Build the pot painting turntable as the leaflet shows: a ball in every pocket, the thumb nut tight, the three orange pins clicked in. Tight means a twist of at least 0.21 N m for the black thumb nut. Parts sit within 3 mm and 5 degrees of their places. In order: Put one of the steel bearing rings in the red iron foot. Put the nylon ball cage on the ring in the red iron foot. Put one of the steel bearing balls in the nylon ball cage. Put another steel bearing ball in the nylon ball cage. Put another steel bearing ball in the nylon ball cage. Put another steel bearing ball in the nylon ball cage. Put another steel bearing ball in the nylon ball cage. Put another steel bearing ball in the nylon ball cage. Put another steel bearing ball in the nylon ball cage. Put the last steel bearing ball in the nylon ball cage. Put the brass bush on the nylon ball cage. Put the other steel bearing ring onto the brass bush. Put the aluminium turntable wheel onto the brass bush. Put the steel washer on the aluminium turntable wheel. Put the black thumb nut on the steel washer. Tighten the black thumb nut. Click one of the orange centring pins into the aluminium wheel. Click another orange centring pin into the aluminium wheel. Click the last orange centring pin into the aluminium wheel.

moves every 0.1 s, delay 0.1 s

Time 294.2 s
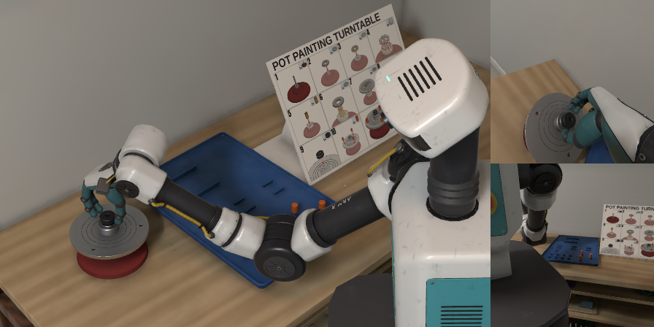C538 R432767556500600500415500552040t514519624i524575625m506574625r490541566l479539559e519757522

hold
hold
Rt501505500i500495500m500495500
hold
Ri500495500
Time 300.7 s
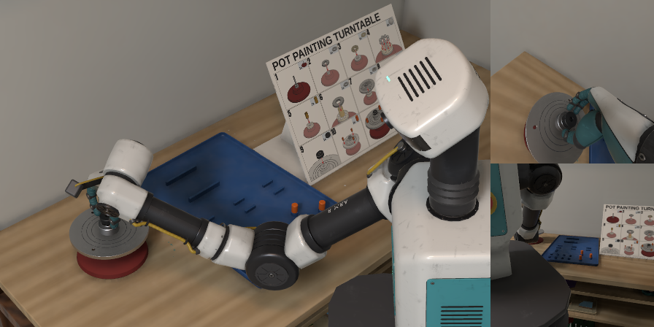C538 R432768556500600500445500583038t514520624i524574625m505573625r490540560l478540555e514754514

Rr500500502l501499504
Rr500500502l500501503
Rr500500502l500500502
Rm501500500r500500502
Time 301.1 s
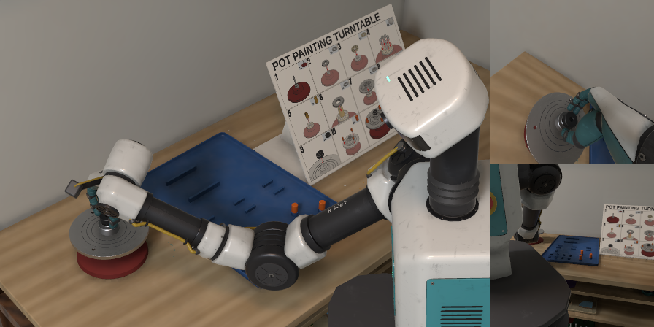C538 R432768556500600500445500583036t515521624i524572625m506572625r490540564l478539559e514754514

R501496499r500500502
R504487501r500500502
R507478506500499500500
R516477516500493500500
R525484525500486500500
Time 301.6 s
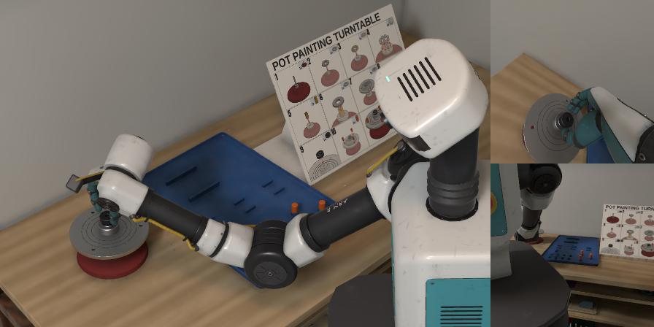C538 R433763557500600500444500583036t515521624i524572625m507572625r490540566l479539559e514754517

R534492534500481500500
R537496538500480500500
R538498539500479500500
R538498538500480500500
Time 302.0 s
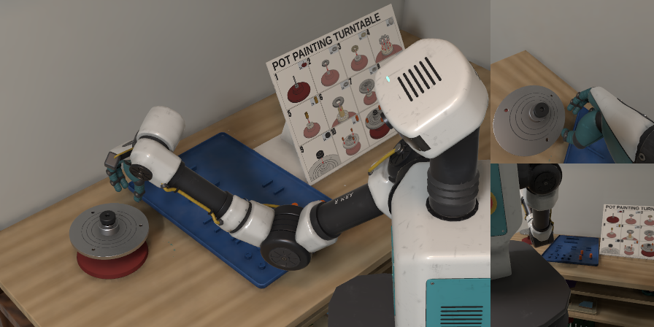C538 R446760571500600500426500567036t515521624i524572625m507572625r490540566l479539559e529758539

R537497536500481500500
R535497534500482500500
R529497528499485500500
R522498521499488500500
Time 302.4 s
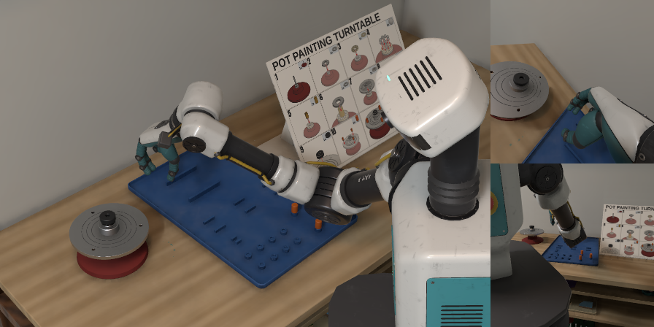C538 R460760585500600501411500545036t515521624i524572625m507572625r490540566l479539559e553749566

R512498512499493501500
hold
hold
hold
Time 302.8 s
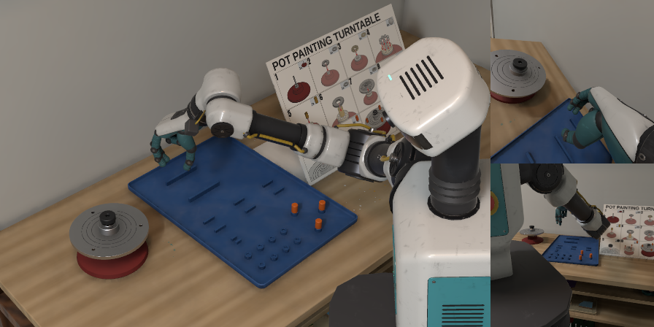C538 R464760590500600500407500537036t515521624i524572625m507572625r490540566l479539559e561742573

R501498499
B500501498
B502506491
B505514479
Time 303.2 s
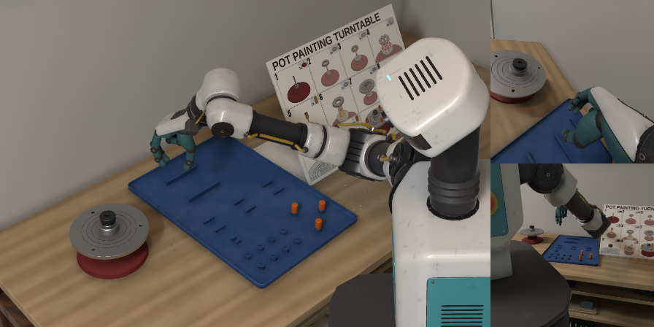C538 R464760590500600500408500538036t515521624i524572625m507572625r490540566l479539559e562742572

B508522466
B512530454
B515536444
B517541435
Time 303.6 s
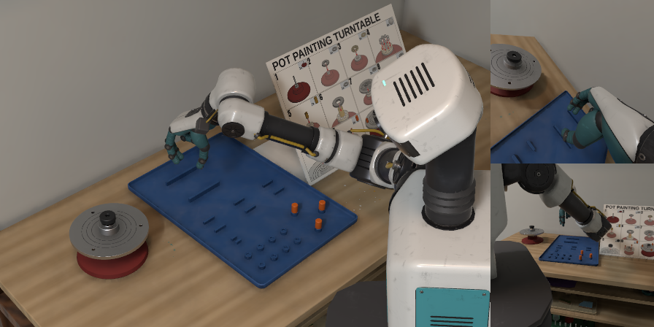C538 R474760592499600500412500548036t515521624i524572625m507572625r490540566l479539559e570743562

B519545428
B520548424
B521549422
B521550421
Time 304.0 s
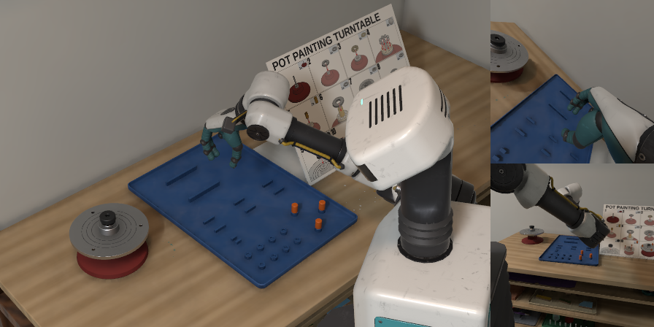C538 R497760593500600500426500568036t515521624i524572625m507572625r490540566l479539559e582742543

B520547424
B519545428
B517541435
B514535445
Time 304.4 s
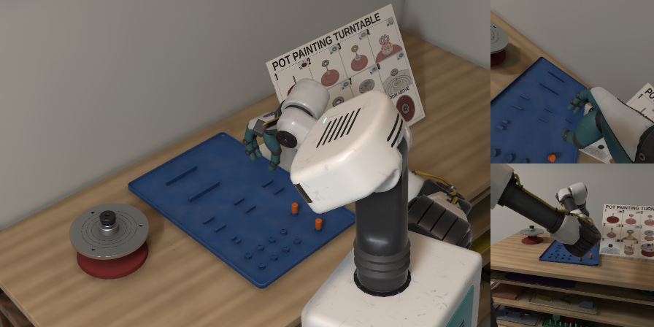C538 R515760590500600500441500580036t515521624i524572625m507572625r490540566l479539559e590742523

B512529454
B509522465
B505514478
B502506491
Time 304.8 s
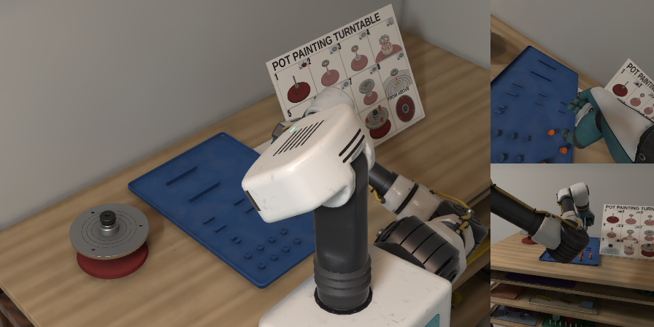C538 R525760587500600500451500587036t515521624i524572625m507572625r490540566l479539559e592742513

hold
hold
hold
hold
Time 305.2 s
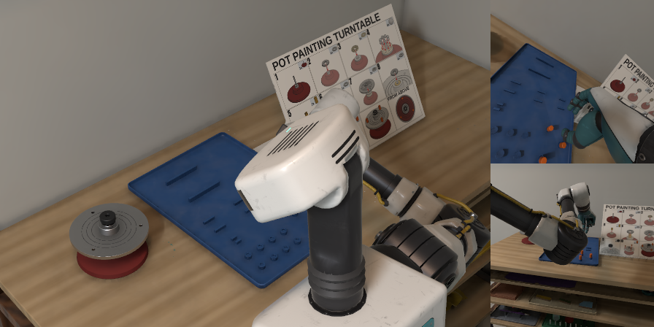C538 R527760587500600500452500588036t515521624i524572625m507572625r490540566l479539559e592742512

hold
hold
hold
hold
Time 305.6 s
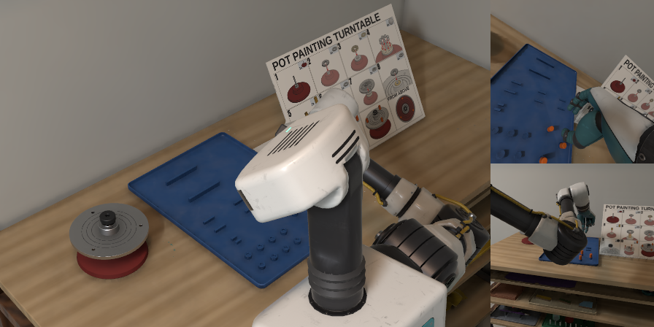C538 R526760586500600500452500588036t515521624i524572625m507572625r490540566l479539559e592742512

hold
R501509498t500504500i500496500m500495500
R502521498
R502533497t500504500i500496500m500495500
R502537497t500504500i500497500
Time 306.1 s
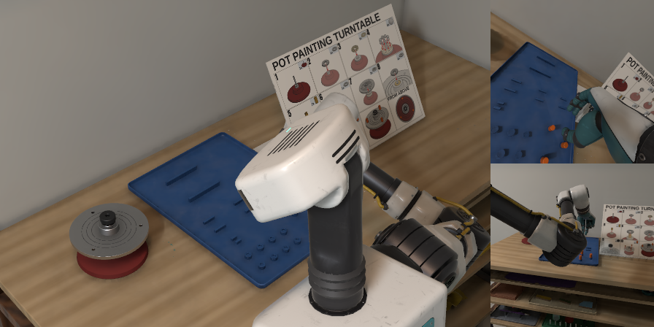C538 R527767586500600500452500588029t515524624i524569625m507567625r490540566l479539559e592745510

R501535497i500499500m500498500
R501530498t501512498i499494499m499494498r500500498l500501498
R500525498t500503500i500498500m500498500r500499500l501500500
R501521498t501510497i499494499m500495498r500500498l500501498
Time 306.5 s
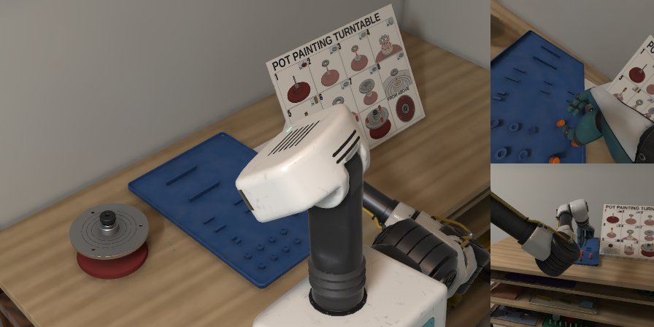C538 R527779586500600500452500588018t516531623i523565625m506563624r490540565l478539559e591751505

R500516498t499495501i501502501m500504501r500500501l500500501
R500511499l500500501
R499505499t499493502
Rr500500501
